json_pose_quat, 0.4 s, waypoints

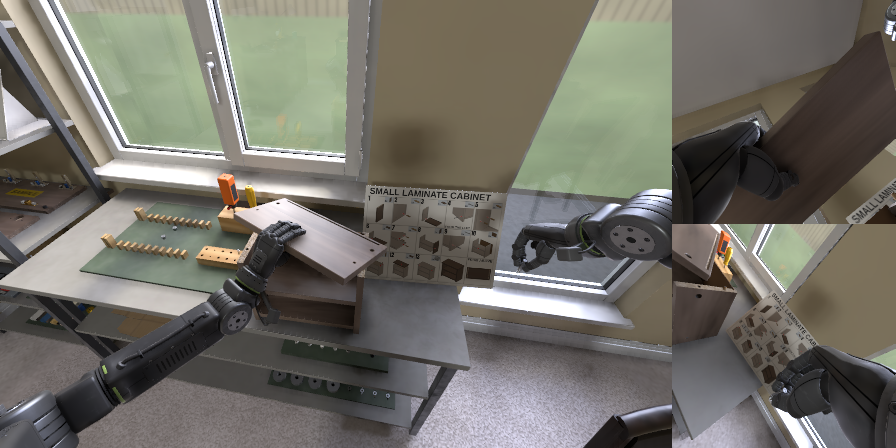R 554 -271 1079, 0 0 -100, 94 34 0, 1, tips 12 33 104, 20 46 104, 5 47 104, -8 34 52, -18 33 47. L 569 171 1067, 87 -47 -15, -12 9 -99, 9, tips 14 -29 104, 18 -50 106, 6 -50 105, -11 -52 103, -25 -51 93. Base. Head 10 40. Camera 138 15 1481, 75 13 -64, 17 -98 0
{"right": {"position": [0.554, -0.271, 1.079], "rotation": [0.001, -0.573, -0.820, -0.001], "gripper": 0.001, "thumb": [0.012, 0.033, 0.104], "index": [0.020, 0.046, 0.104], "middle": [0.005, 0.047, 0.104], "ring": [-0.008, 0.034, 0.052], "little": [-0.018, 0.033, 0.047]}, "left": {"position": [0.569, 0.171, 1.067], "rotation": [0.339, -0.379, 0.657, -0.557], "gripper": 0.009, "thumb": [0.014, -0.029, 0.104], "index": [0.018, -0.050, 0.106], "middle": [0.006, -0.050, 0.105], "ring": [-0.011, -0.052, 0.103], "little": [-0.025, -0.051, 0.093]}, "base": [0.000, 0.000, 0.000], "head": [0.174, 0.696]}

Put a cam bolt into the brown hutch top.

{"right": {"position": [0.554, -0.271, 1.080], "gripper": 0.000, "thumb": [0.012, 0.034, 0.104], "middle": [0.005, 0.046, 0.104], "ring": [-0.008, 0.034, 0.053], "little": [-0.018, 0.033, 0.048]}, "left": {"position": [0.581, 0.171, 1.050], "rotation": [0.462, -0.434, 0.545, -0.548], "gripper": 0.000, "thumb": [0.022, -0.074, 0.068], "index": [0.016, -0.020, 0.088], "middle": [0.005, -0.035, 0.097], "little": [-0.024, -0.049, 0.092]}}
